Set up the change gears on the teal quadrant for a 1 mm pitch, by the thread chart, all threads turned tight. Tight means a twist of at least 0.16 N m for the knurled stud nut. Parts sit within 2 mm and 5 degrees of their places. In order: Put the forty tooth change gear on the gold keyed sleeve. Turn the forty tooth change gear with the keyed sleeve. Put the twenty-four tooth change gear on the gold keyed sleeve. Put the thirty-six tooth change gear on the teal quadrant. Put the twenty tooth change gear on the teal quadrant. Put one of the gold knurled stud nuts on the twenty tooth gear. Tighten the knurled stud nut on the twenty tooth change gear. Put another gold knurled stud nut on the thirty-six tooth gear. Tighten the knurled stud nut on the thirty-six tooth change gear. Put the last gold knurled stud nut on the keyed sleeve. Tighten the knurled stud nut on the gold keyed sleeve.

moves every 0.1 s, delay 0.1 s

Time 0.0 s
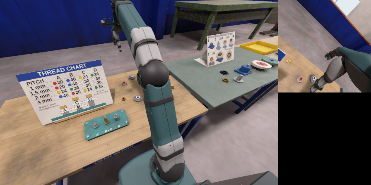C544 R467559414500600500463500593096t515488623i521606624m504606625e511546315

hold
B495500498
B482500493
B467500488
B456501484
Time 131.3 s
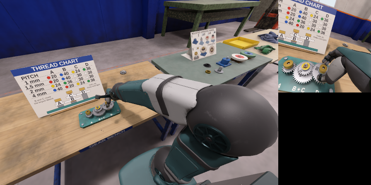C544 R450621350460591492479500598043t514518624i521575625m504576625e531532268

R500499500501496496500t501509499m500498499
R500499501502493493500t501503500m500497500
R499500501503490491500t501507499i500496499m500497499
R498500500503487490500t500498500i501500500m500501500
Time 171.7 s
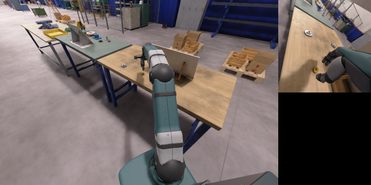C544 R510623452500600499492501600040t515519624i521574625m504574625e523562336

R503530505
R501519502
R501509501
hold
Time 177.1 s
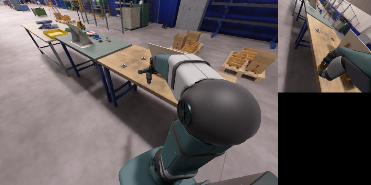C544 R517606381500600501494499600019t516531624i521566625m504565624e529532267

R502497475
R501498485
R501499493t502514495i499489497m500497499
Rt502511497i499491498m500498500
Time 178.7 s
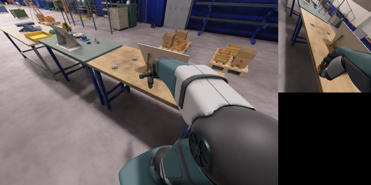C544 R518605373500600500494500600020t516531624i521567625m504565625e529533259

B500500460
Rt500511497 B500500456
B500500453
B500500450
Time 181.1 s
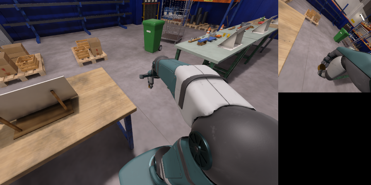C544 R518605373500600500494500600020t515531624i521567625m504565625e529533259

B500500413
B500500414
B500500414
B500500415
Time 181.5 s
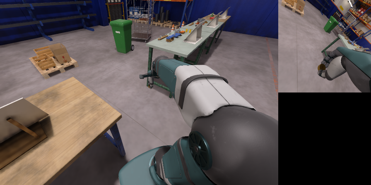C544 R518605373500600500494500600020t515531624i521567625m504565625e529533259

B500500416
B500500417
B500500418
B500500420
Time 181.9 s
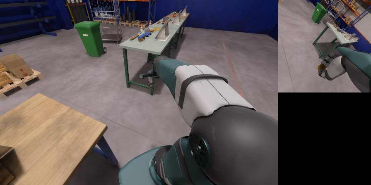C544 R518605373500600500494500600020t515531624i521567625m504565625e529533259

B500500421
B500500423
B500500426
B500500428
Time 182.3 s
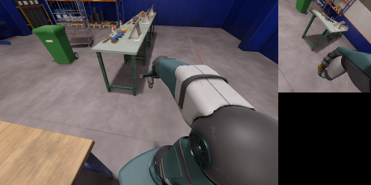C544 R518605373500600500494500600020t515531624i521567625m504565625e529533259

B500500431
B500500433
B500499436
B499499439
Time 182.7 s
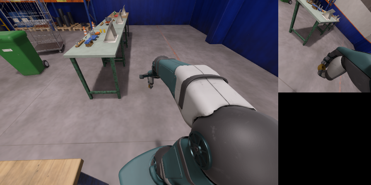C544 R518605373500600500494500600020t515531624i521567625m504565625e529533259

B499499442
B500499445
B500499448
B500499452
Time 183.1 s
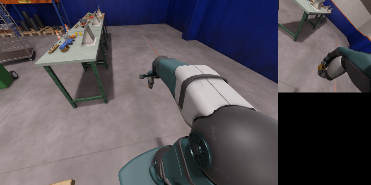C544 R518605373500600500494500600020t515531624i521567625m504565625e529533258

B500499455
B500499459
R499500500 B500499463
B500499467
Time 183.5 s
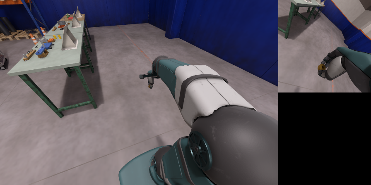C544 R518605373500600500494500600020t515531624i521567625m504565625e529533259

B500499470
B500499474
B500499478
B499499483
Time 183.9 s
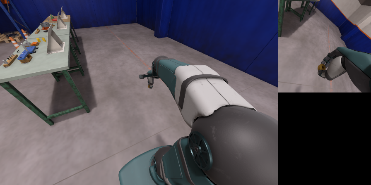C544 R518605373500600500494500600020t515531624i521567625m504565625e529533259

B499499487
R500499500 B500499490
B500499494
B501499499
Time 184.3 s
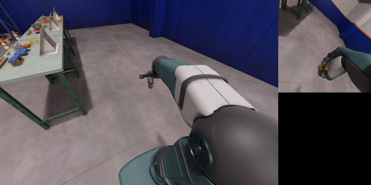C544 R518605373500600500494500600020t515531624i521567625m504565625e529533258

B503499505
B508500512
Rt501512496i500491498m501497498 B513500519
B518500526
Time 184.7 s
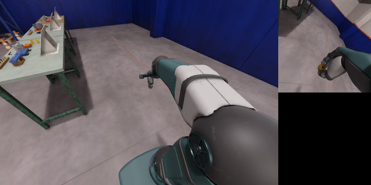C544 R518605373500600500494500600020t515531624i521567625m504565625e529533259

R499500500 B523500534
B528501541
B533501549
B537502554
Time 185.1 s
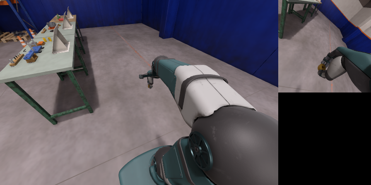C544 R518605373500600500494500600020t515531624i521567626m505566625e529533259

B540503559
R499500500 B544503563
B548504565
B552504570
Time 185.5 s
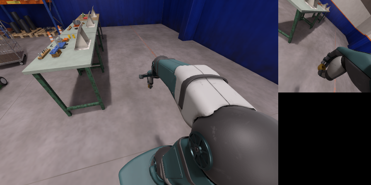C544 R518605373500600500494500600020t515531624i521567626m505566625e529533259

B555505573
B558505575
B561506577
B562506578
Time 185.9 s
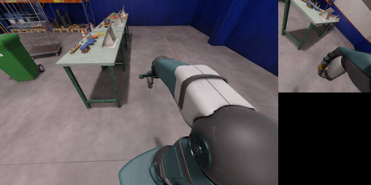C544 R518605373500600500494500600020t515531624i521567626m505566625e529533258

B564506579
B566506579
B567507581
R499500500 B567507582
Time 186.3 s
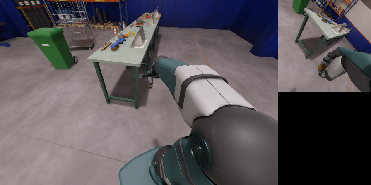C544 R518605373500600500494500600020t515531624i521567626m505566625e529533258

B567506580
B568506579
B567506581
B566506581
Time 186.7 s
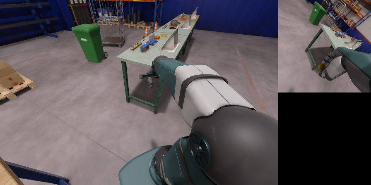C544 R518605373500600500494500600020t515531624i521567626m505566625e529533258

B565506579
B564506577
B563506575
B560505572
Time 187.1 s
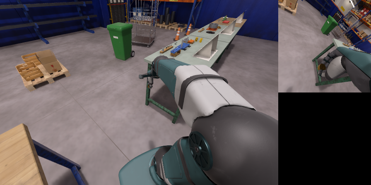C544 R518605373500600500494500600020t515531624i521567626m505566625e529533258

B558505568
Rt502512496i499490497m500497499 B555504564
B552504560
B548504556
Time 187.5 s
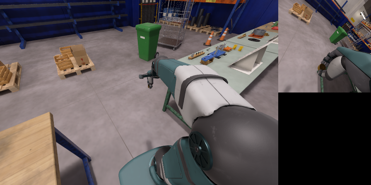C544 R518605373500600500494500600020t515531624i521567625m504566625e530533256

B545503551
B541503544
B537502540
B533502534
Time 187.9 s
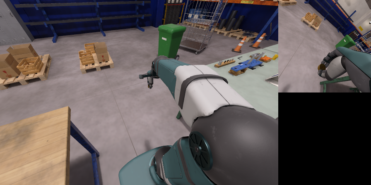C544 R518605373500600500494500600020t516531623i521567625m504565625e530533257

B528501529
R501500500 B524501524
B519501518
B515501513
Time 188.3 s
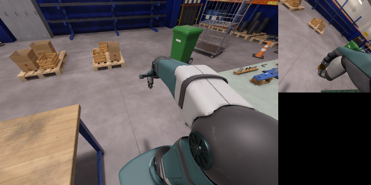C544 R518605373500600500494500600020t516531623i521567625m504565625e529533259

B510500508
B505500504
B502500502
B506500502
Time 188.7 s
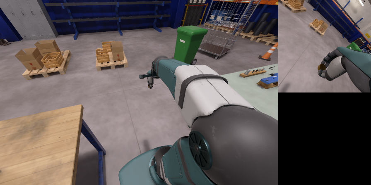C544 R518605373500600500494500600020t516531623i521567625m504565625e529533259

B513500502
B521500499
R500500501 B527500497
B534500494
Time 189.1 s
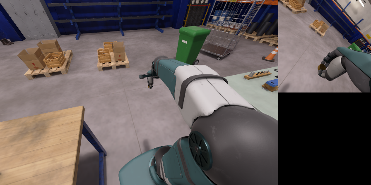C544 R518605373500600500494500600020t516531623i521567625m504565625e529533259

B540500493
B546499493
B551499494
B556499495
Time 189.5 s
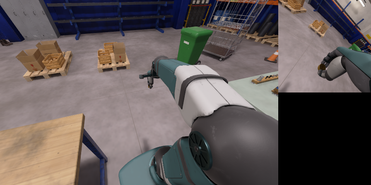C544 R518605373500600500494500600020t516531623i521567625m504565625e530533256

B560499496
B564499497
B567499497
B570499498
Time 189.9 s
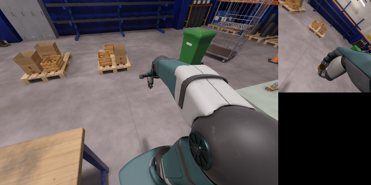C544 R518605373500600500494500600020t516531623i521567625m504565625e531533255

B571499499
B571499500
B571499500
B571499501
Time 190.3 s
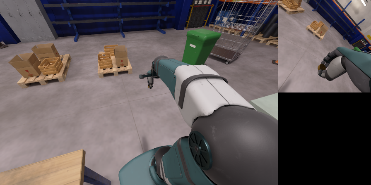C544 R518605373500600500494500600020t516531623i521567625m504565625e529533259

B570499501
B567499502
B564499502
B562499502
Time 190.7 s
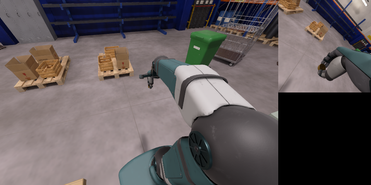C544 R518605373500600500494500600020t516531623i521567625m504565625e531533255

B558499502
B553499503
B547500503
B541500502
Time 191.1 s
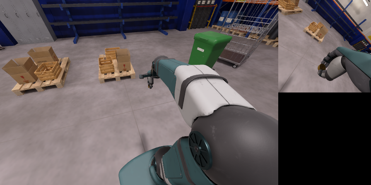C544 R518605373500600500494500600020t516531623i521567625m504565625e529533258

B535500500
B529500500
B523500501
B516500500
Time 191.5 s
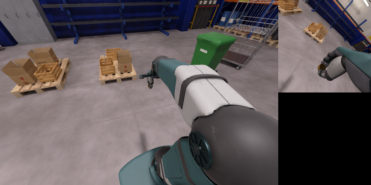C544 R518605373500600500494500600020t516531623i521567625m504565625e530533257

B509500500
B504500500
B504500504
B509500511
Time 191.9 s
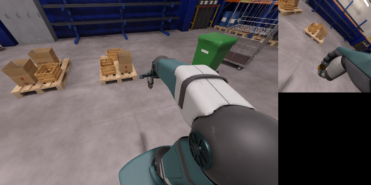C544 R518605373500600500494500600020t516531623i521567625m504565625e529533259

B515500519
B520500526
B525500533
B530501540
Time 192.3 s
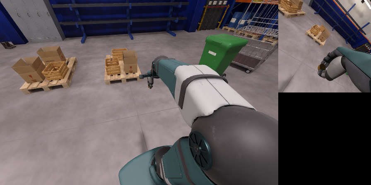C544 R518605373500600500494500600020t516531623i521567625m504565625e529533259

R499500500 B535501547
R499500500 B539502551
B544502557
B548503561
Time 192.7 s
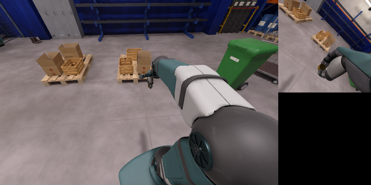C544 R518605373500600500494500600020t516531623i521567625m504565625e529533259

B551503566
R499500500 B554503570
B558504573
B561504578
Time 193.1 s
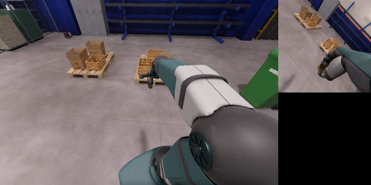C544 R518605373500600500494500600020t516531623i521567625m504565625e529533259

B562505579
B563505581
B564505581
B566505582
